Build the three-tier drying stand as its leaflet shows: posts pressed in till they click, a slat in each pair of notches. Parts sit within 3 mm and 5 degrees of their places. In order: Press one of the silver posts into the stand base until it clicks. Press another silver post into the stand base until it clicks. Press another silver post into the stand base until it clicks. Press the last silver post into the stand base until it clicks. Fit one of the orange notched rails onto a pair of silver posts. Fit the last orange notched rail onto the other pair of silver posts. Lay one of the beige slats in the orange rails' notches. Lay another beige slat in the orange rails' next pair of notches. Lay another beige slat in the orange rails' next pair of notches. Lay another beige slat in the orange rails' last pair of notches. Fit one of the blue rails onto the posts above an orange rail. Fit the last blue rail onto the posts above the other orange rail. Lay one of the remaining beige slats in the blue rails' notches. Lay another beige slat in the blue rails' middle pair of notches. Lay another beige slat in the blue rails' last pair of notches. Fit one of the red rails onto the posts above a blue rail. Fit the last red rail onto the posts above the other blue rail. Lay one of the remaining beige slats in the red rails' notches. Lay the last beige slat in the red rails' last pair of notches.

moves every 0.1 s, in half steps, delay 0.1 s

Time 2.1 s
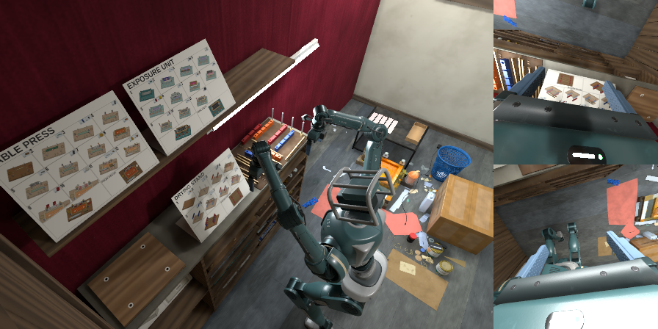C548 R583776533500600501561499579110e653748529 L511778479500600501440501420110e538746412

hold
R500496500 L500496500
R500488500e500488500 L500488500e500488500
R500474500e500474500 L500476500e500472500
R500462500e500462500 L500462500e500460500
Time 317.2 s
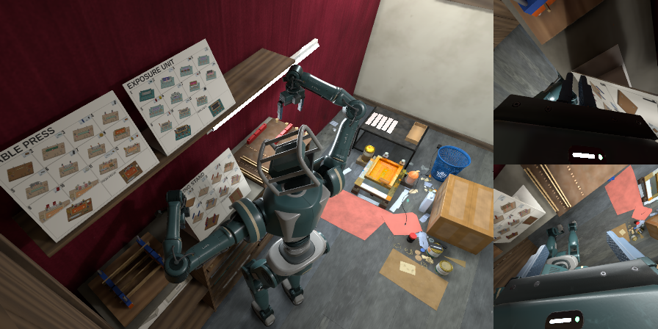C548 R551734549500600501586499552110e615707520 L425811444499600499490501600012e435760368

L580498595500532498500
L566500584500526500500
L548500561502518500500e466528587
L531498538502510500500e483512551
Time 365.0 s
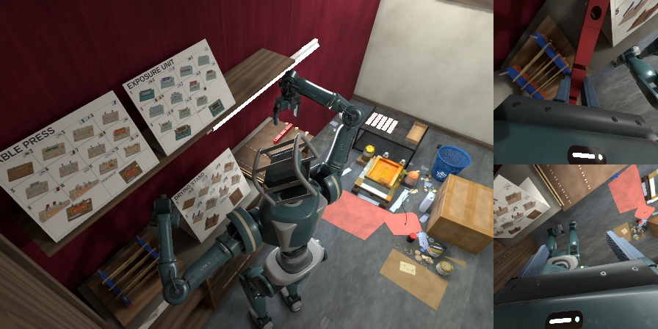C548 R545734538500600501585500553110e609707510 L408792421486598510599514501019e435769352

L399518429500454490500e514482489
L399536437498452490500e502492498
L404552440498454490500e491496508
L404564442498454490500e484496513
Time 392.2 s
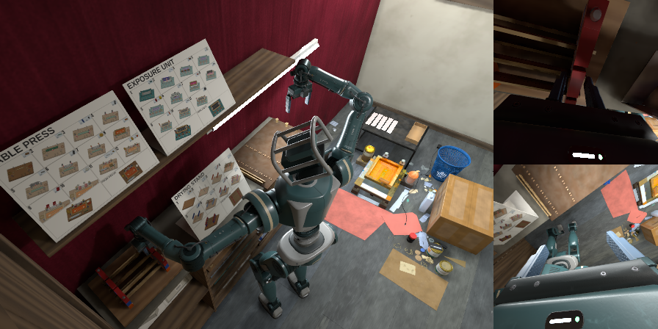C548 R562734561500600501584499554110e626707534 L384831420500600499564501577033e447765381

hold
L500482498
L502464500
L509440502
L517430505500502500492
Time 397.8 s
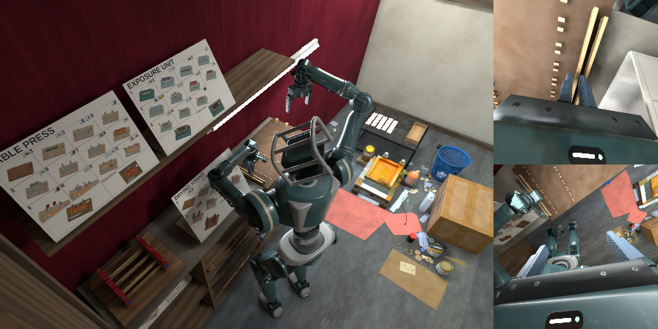C548 R562734561500600501584499554110e626707534 L503848553501600500439501420012e462785491

hold
hold
L500500500
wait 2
L500502500
L500504500
L500506500
L500506500
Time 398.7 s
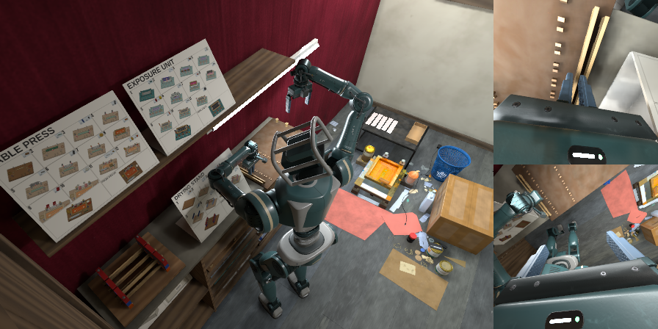C548 R562734561500600501584499554110e626707534 L503849553501600500439501420012e462786491

L500508500
L500508500
L500506500
L502506500
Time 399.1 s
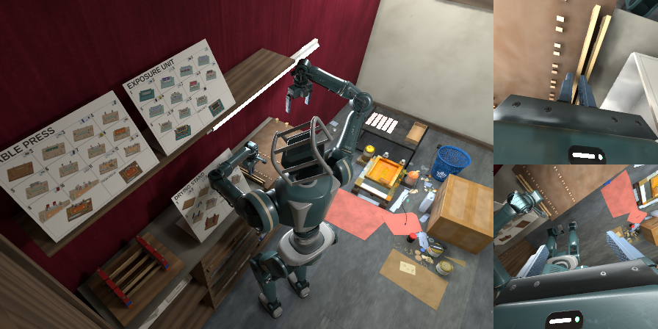C548 R562734561500600501584499554110e626707534 L503850553501600500439501420012e462787491

L502508500
L500508500
L500506500
hold
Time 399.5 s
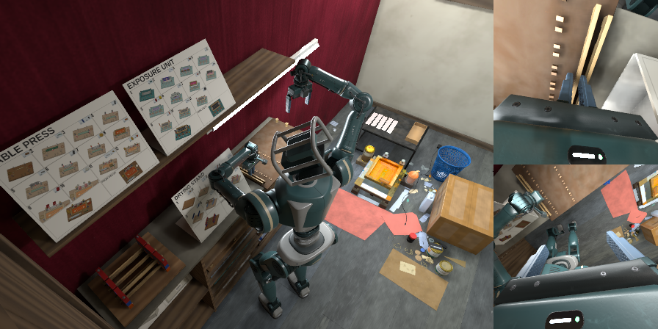C548 R562734561500600501584499554110e626707534 L503852553501600500439501420012e463787491

hold
hold
L500500500500500502488
hold
hold
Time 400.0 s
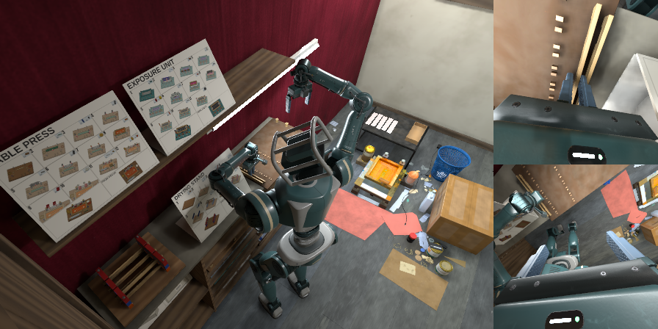C548 R562734561500600501584499554110e626707534 L503852553500600500439501420008e463787491

hold
hold
hold
L500482500
L500464500
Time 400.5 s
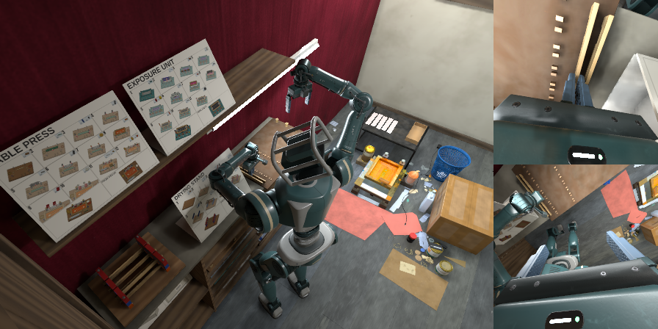C548 R562734561500600501584499554110e626707534 L503852553500600501439500420004e463787491

L504444497
L511432492500496500500
L533418479500488500500
L555410467498478500500
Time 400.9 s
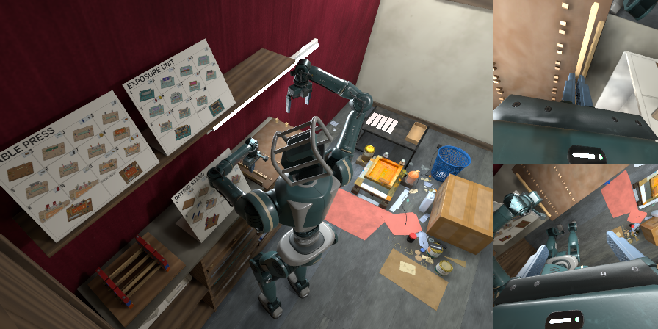C548 R562734561500600501584499554110e626707534 L504842553500600501440501420004e461782491

L569402458498474500500
L573396455500472500500
L569392449500470500500
L558396444498468500500e514430509
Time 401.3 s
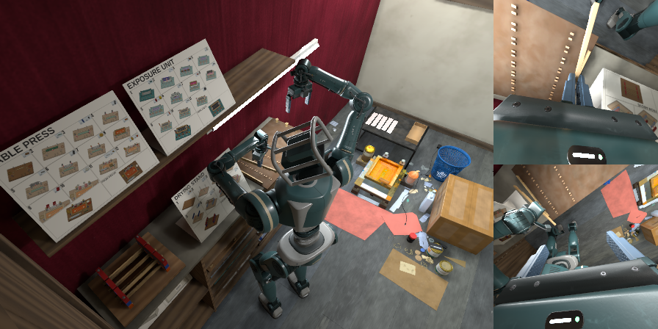C548 R562734561500600501584500554110e626707534 L518821545500600501456501410004e463773493

L523414430498460500500e487430488
L482436418500450500500e456438462
L436466413500446498500e423456432
L407490411498444498500e406478409
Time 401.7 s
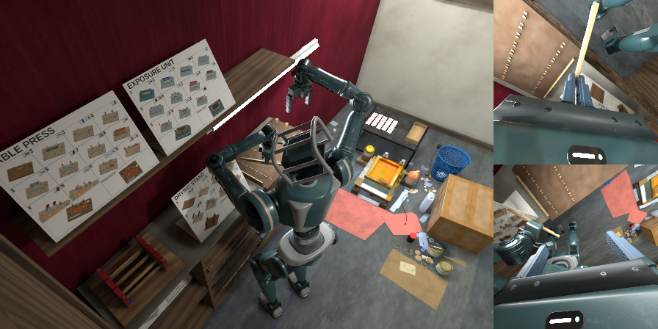C548 R562734562500600500584500554110e626707534 L523803530499600501483501401004e460760491

L393504411498444498500e405498393
L391506412498446500500e413504381
L389504412498448500500
L390506410498448500500
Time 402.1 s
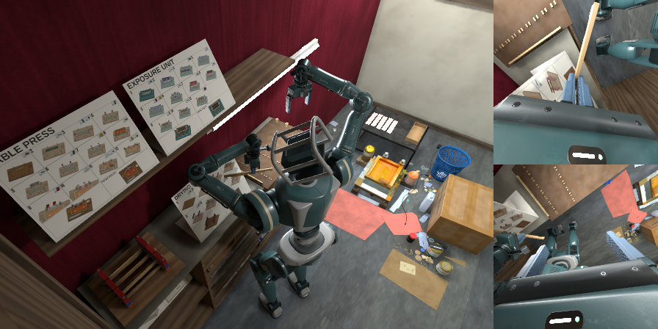C548 R562734562500600500584500554110e626707534 L503801512500600501523501403004e441757469

L390508408498446500500
L392508407498448500500
L396506407498458500500
L397506402498470500500
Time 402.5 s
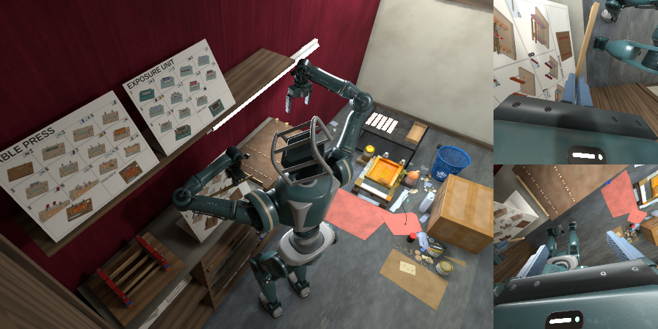C548 R562734561500600501584500554110e626707534 L480803493500600501557501418004e430761438

L399508402498480500500
L398508400498488500500
L400508398500492500500
L402508395500492500500
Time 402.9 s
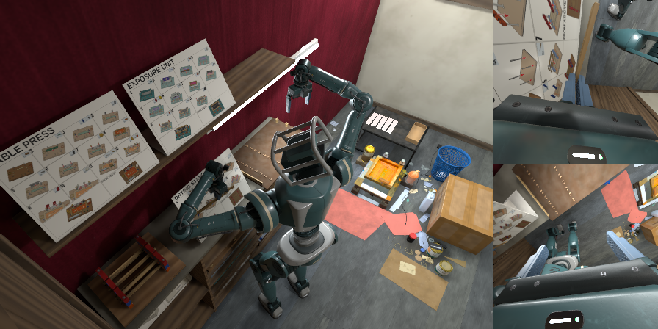C548 R562734561500600501584500554110e626707534 L459804472500600500570500428004e434766404

L402508397498492500500
L402508399498492500500e567510409
L396508400498492500500e563510426
L395510405500492500500e549506447
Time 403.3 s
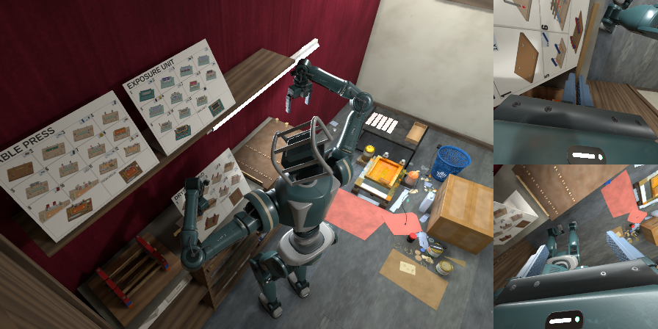C548 R562734561500600501584500553110e626707534 L439805451500600500574500433004e448768379

L389510412500494500500e534502467
L385512417498496502500e515500483
L381512424498498502500
L376514431
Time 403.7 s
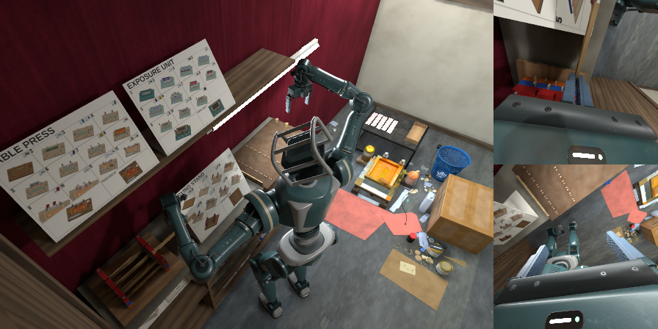C548 R562734561500600501584500554110e626707534 L416807432501600501577500436004e456769371

L369516438
L369516445
L371516448
L376516451
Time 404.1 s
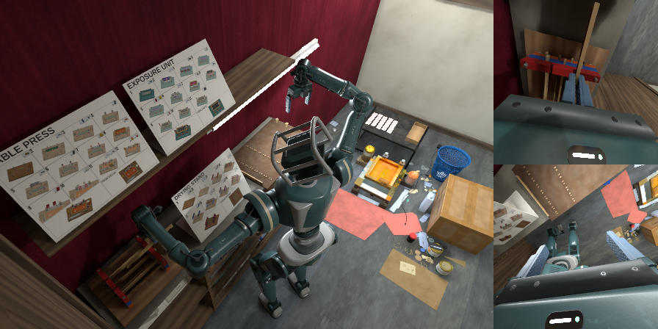C548 R562734561500600501584500554110e626707534 L390810419501600500577500437004e450767377

L394522460500500502500
L416530470
L447534480
L473534489
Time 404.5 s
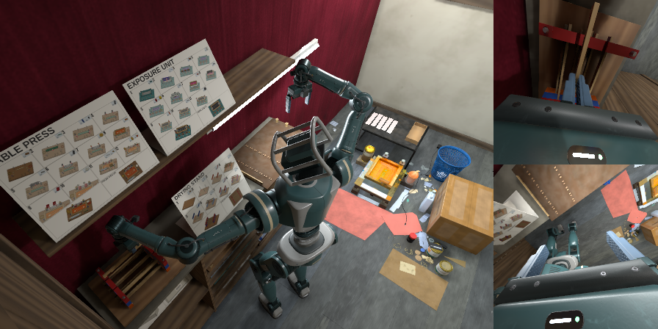C548 R562734561500600501584499554110e626707534 L369814411501600501577500437004e440768390

L491524494
hold
hold
hold
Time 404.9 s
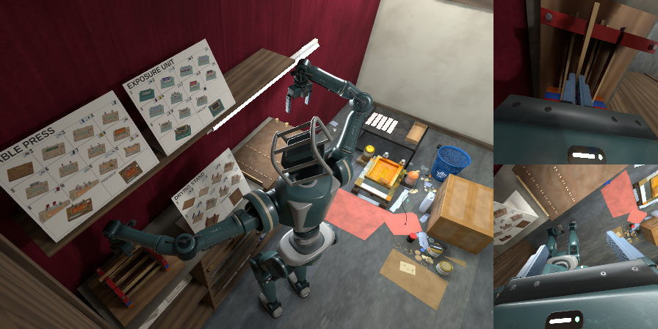C548 R562734561500600501584500554110e626707534 L366819409500600500577500437004e439768393

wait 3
L500512500498500500500
L500524500
L500526500
L500522498
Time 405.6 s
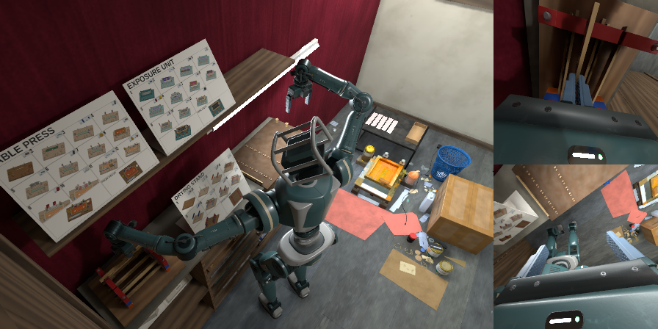C548 R562734561500600501584499554110e626707534 L366821409500600499577500436004e439769393

L500522500
L500522500
L500522500
L500518500
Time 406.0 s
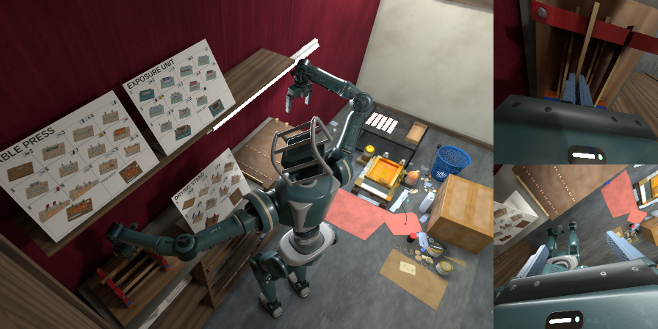C548 R562734561500600501584499554110e626707534 L366826409500600499577500437004e439769393

L500512500
hold
hold
hold
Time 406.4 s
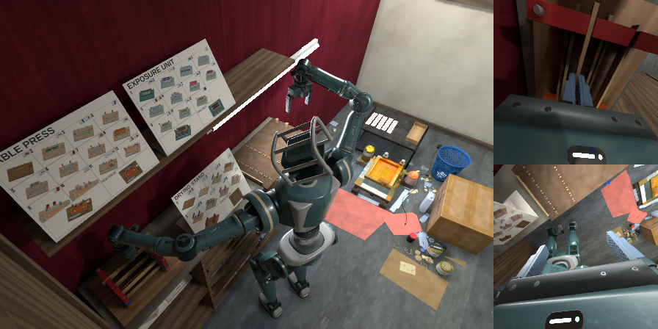C548 R562734561500600501584499554110e626707534 L365829409500600499577500436004e439769393

L500500500500500500514
hold
hold
hold
hold
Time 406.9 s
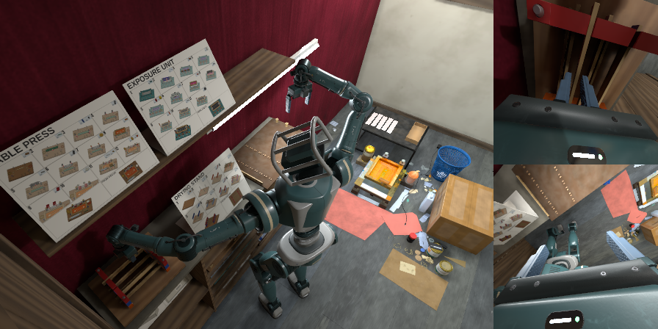C548 R562734561500600501584499554110e626707534 L365829409500600499577500436018e439769393

hold
L500484500
L502466502
L518448509500504500500
L536444517498508500503
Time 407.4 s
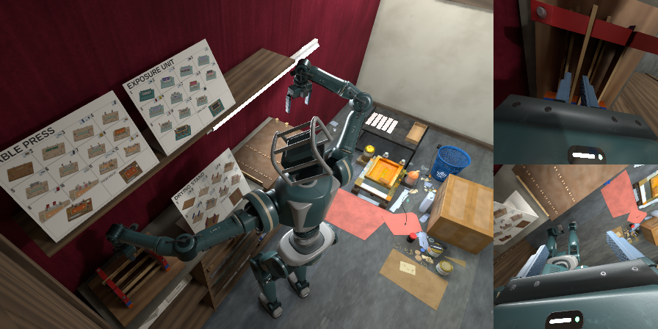C548 R562734561500600501584499554110e626707534 L366825409500600499577500436018e439769393

L565464530498516500500
L592492543498524500500
L612506551496530501500
L622506557496530501500e545490448
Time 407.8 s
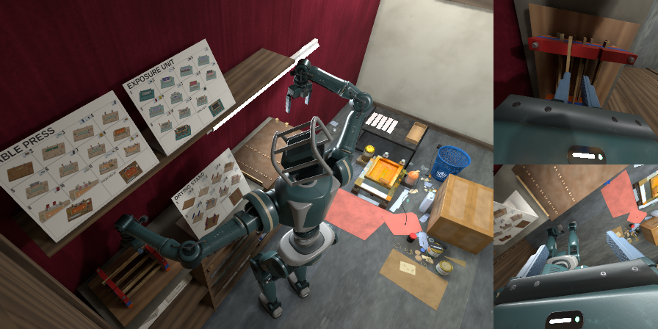C548 R562734561500600501584499554110e626707534 L378818415499600498570500428021e446767382

L626502560496532501500e540496457
L624498559498532500500e529498472
L624496559498532498500e521496482
L624494561496530499500e509500492
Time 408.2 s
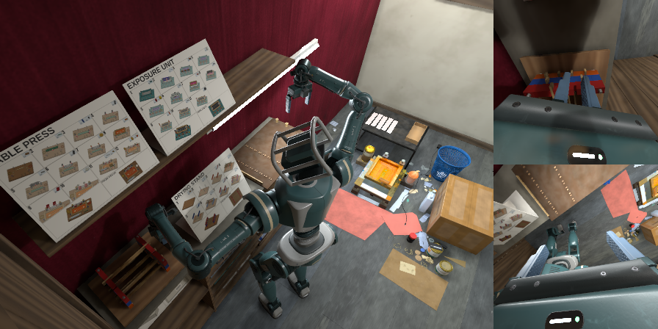C548 R562734561500600501584499554110e626707534 L404818428496600496552498414021e454765373

L620494568496530499500
L613494577496528499500
L604498589495528497500
L595500599497526496500
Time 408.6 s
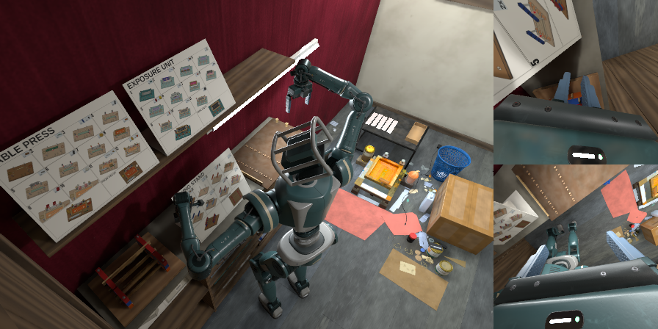C548 R562734561500600501584499554110e626707534 L429817442494600493532496405021e453765374

L589500607498524498500
L587500609498524498500
L585500607496524499500
L585500607496522499500e444520658
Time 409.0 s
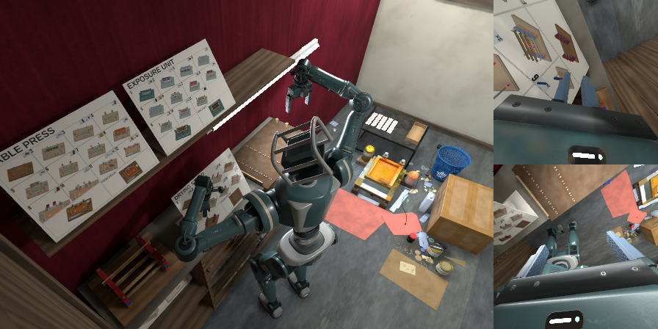C548 R562734561500600501584499554110e626707534 L448817464493599492514493401021e438769395

L585500607496522499500
L583500608498522498500
L586500611497524496500e502486663
L585500609497524496500e519464657
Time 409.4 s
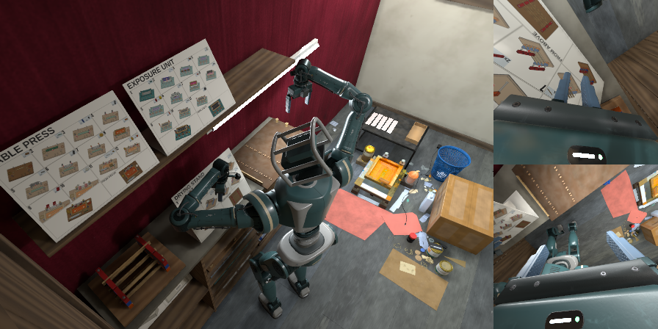C548 R562734561500600501584499554110e625708533 L465817487492599490498489401021e429773430

L585498609498524498500e538468649
L585502609498522498500e553468642
L583502608496522499500e565468632
L583498610498524498500
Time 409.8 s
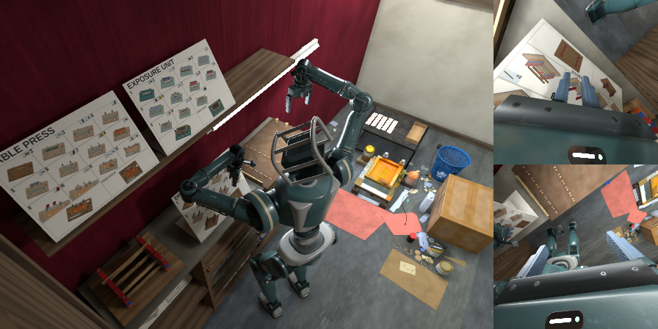C548 R562735561500600501584499554110e626707534 L483817510492599488481486403021e437766462

L583500610498526498500
L580502613498528498500
L555512613495532497500
L528526611495536497500
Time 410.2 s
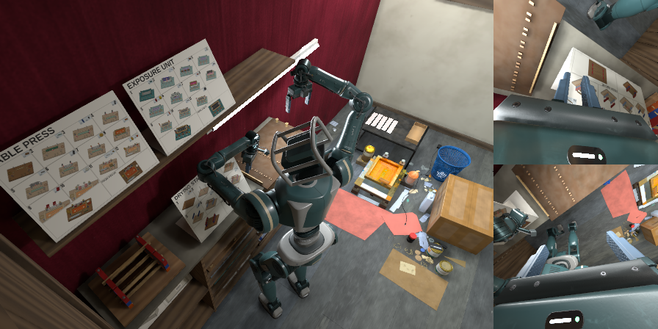C548 R562734561500600501584499554110e626707534 L501817533490598486464483408021e455764487

L502550589495532497500
L484572560495526497500
L478570535497518496500
L484550520500510498500
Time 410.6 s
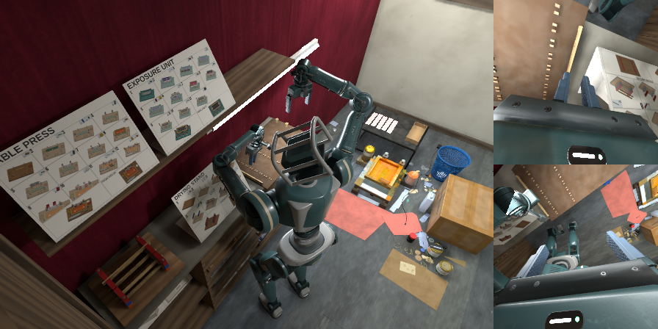C548 R562734561500600501584499554110e626707534 L504826551488598483444480419021e469768497

L490526510502504500500
L495512503
hold
hold
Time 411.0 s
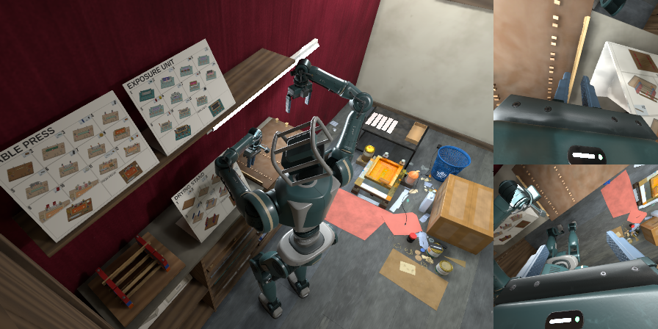C548 R562734561500600501584499554110e626707534 L502833553488598484440480422021e470772498

hold
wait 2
L498514498
L495532495
L492554491502500500500
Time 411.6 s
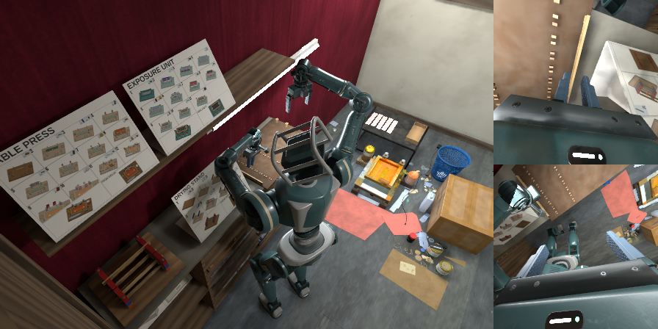C548 R562734561500600501584499554110e626707534 L501834553488598484440480422021e470772498

L490568490
L492566489
L494554491
L495538495
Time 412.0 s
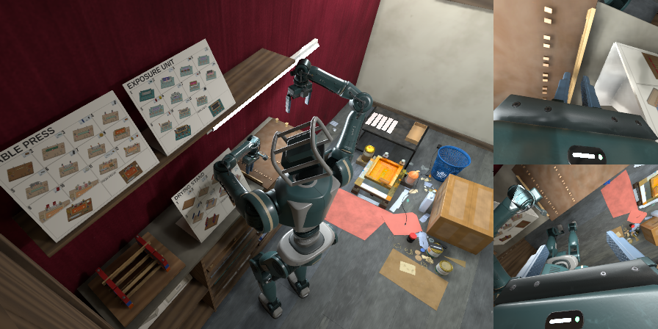C548 R562734561500600501584499554110e626707534 L499846551488598485440481422021e468779496

L495524497
L498512498
hold
hold
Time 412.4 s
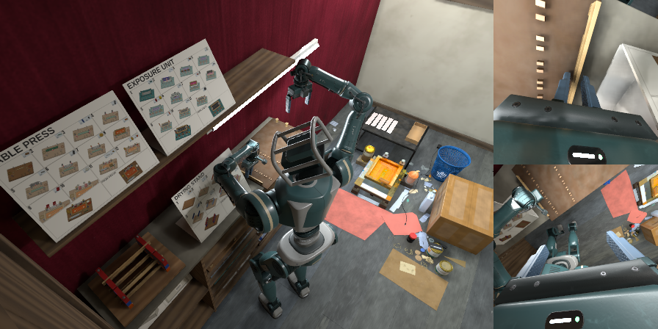C548 R562734561500600501584499554110e626707534 L499852550488598485440481422021e468782496

L502498500500500500478
hold
L500500500
hold
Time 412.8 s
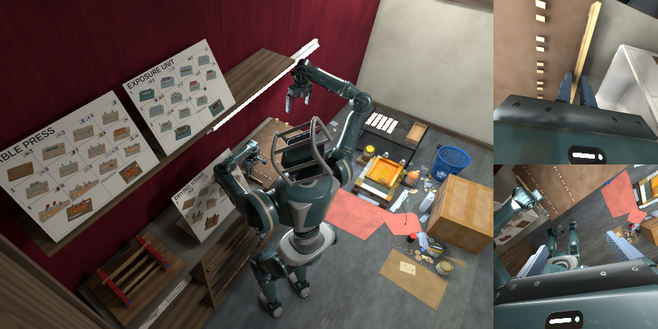C548 R562734561500600501584499554110e626707534 L499852550488598485440481422011e468782496

hold
hold
L500500500
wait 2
L500484500
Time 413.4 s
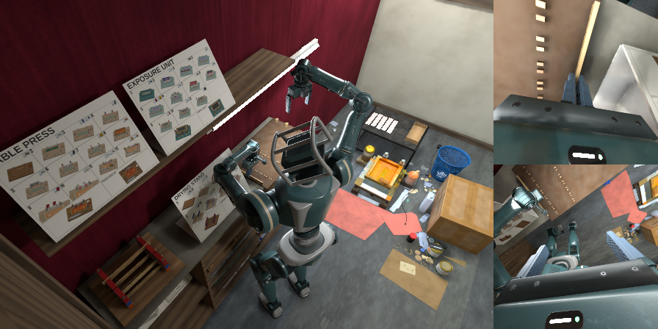C548 R562734561500600501584499554110e626707534 L499852550488598485440481422004e468782496

L500464500
L505444497500498500500
L515434491500496500500
L536422476502490502500
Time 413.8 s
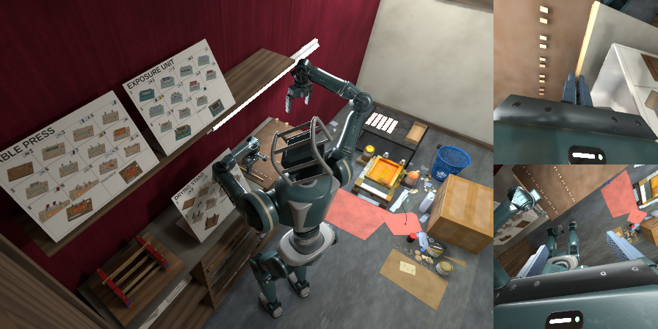C548 R562734561500600501584499554110e626707534 L500844550488598485441481421004e467778496

L556416462502482502500
L572410453504476501500
L580404449504474501500
L581400447504474501500e518438509
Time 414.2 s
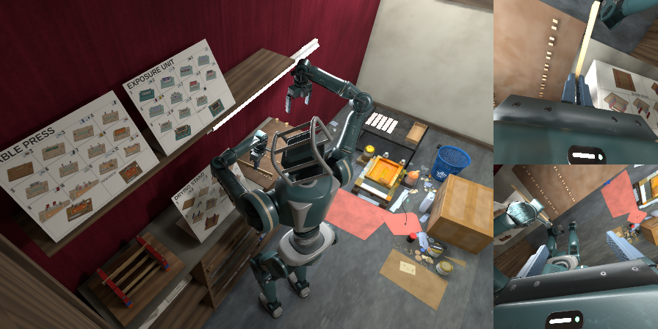C548 R562734561500600501584499554110e626707534 L512826542490599487453483413004e466770495

L575404444504472501500e522422506
L550412435505466503500e504424491
L518422425506458501500e476444474
L468450421506450499500
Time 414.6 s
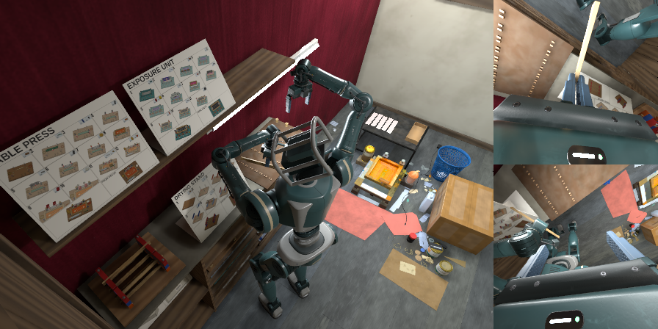C548 R562735561500600501584500554110e626707534 L525806529491599489474487404004e468755496

L425476419506446499500
L399496422506444499500
L389502422506444501500
L387506423506446501500
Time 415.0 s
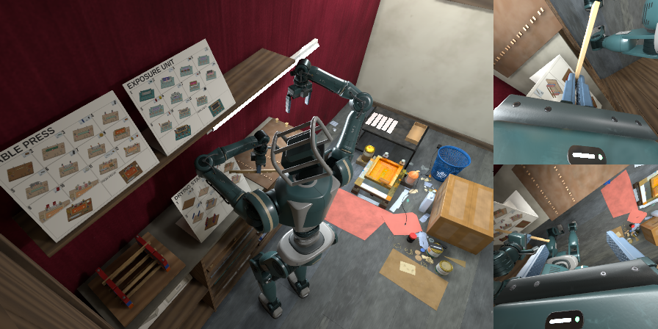C548 R562734561500600501584500554110e626707534 L509801513496600492512492401004e451751481

L386506421506446501500
L386506421506446499500e434514344
L388506418506446499500
L391506414506452501500
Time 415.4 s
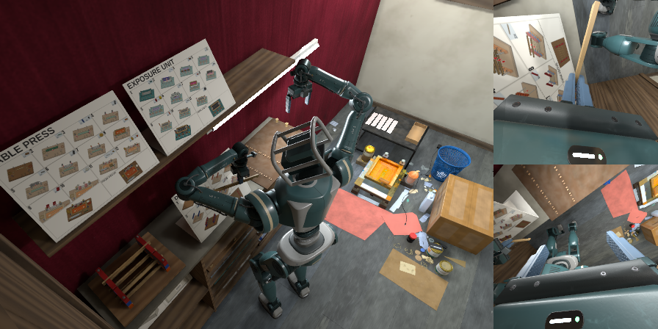C548 R562734562500600501584500554110e626707534 L486802496499600496549497413004e434754452

L394508411504462501500
L396508409502474500500
L397508404500486500500
L399508402500492500500
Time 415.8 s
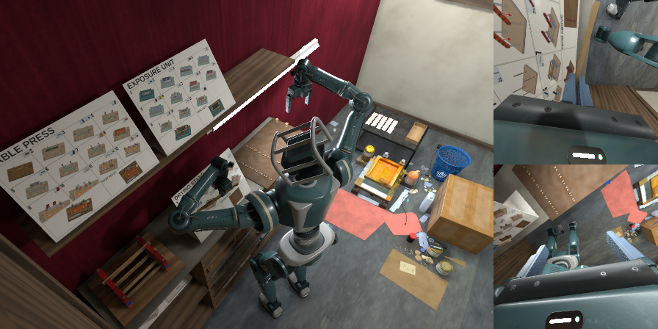C548 R562734561500600500584500554110e626707534 L464803477500600499568500427004e431761416

L402508399500492500500
L404506399500492500500
L402506397500492500500
L402508397498492500500
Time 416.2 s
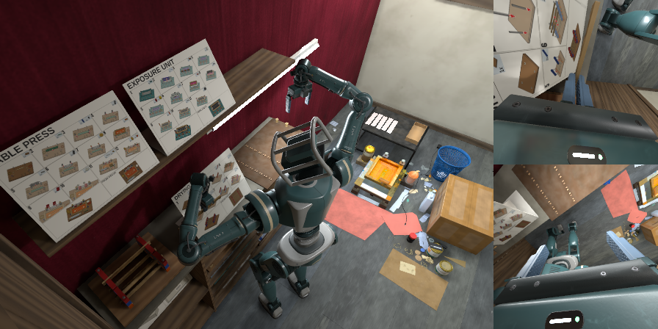C548 R562734561500600501584500554110e626707534 L444805456500600500572500431004e442769387

L400510398498492500500
L397510402500492500500
L395512405500494500500
L393512405500496500500
